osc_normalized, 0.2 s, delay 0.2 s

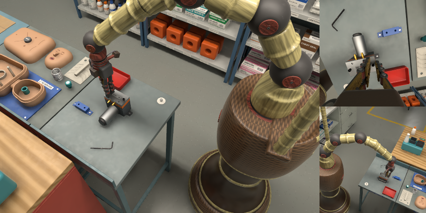R 709 127 116, 0 0 -100, 93 -36 0, 16. Base. Camera 198 716 1017, 23 -54 -81, -92 -39 -1

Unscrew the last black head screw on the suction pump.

[0.007, -0.011, -0.002, -0.006, -0.012, -0.706, 0.76, 0.000, 0.000, 0.000]
